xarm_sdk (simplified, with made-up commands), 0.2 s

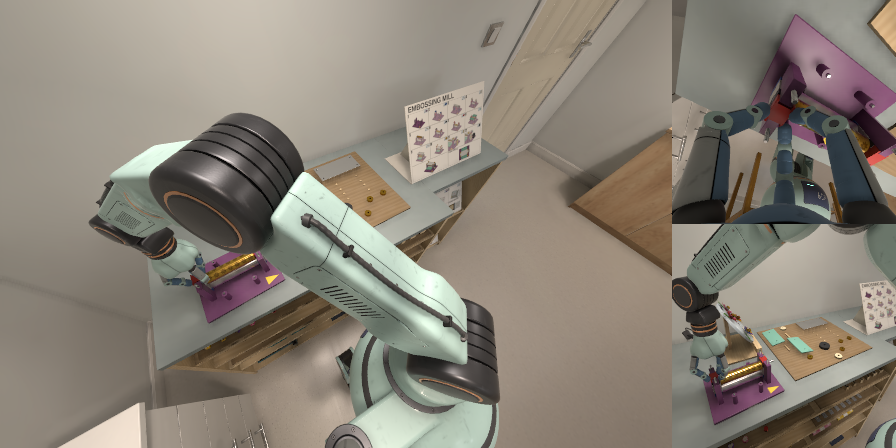R 411 398 108, -5 0 -100, 9 -100 0, 20, tips 0 -26 147, 12 8 146, -12 8 147. Base. Camera 33 176 691, 50 -27 -82, -47 -88 0
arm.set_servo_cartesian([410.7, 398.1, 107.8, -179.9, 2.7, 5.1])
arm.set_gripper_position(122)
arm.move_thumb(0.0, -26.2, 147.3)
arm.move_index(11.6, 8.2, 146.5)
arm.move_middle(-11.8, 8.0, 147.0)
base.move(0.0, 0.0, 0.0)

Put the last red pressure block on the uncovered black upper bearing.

arm.set_servo_cartesian([410.8, 398.1, 104.8, -180.0, 2.5, 5.1])
arm.set_gripper_position(34)
arm.move_thumb(0.0, -16.1, 144.3)
arm.move_index(10.8, 1.9, 144.7)
arm.move_middle(-12.0, 1.9, 146.1)
